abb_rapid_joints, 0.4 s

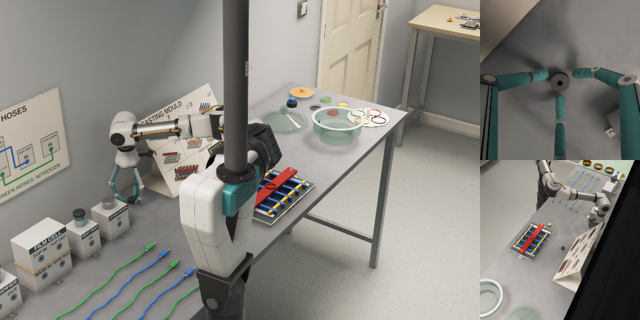R joints 64 50 -75 77 75 -81 -79, 626 -420 20, 0 0 -100, -26 97 0, 43, tips 0 -27 199, 25 14 199, -25 14 199. Torso joints 503. Base. Camera -623 1077 1298, 41 -76 -51, -88 -48 0
MoveAbsJ [63.8,50.3,-75.2,76.9,74.9,-80.8,-79.3], vmax, fine, tool0;
g_MoveTo 43.5;
Set_thumb [0.0,-27.3,199.0];
Set_index [24.9,14.3,198.9];
Set_middle [-24.5,14.5,199.2];
Set_torso [502.6];
Set_base [0.0,0.0,0.0];

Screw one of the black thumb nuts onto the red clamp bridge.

MoveAbsJ [63.7,50.3,-75.2,76.9,74.8,-80.6,-79.3], vmax, fine, tool0;
g_MoveTo 39.0;
Set_thumb [0.0,-22.8,199.9];
Set_index [19.6,11.0,199.7];
Set_middle [-19.6,11.0,200.0];
Set_base [-0.1,0.0,0.0];
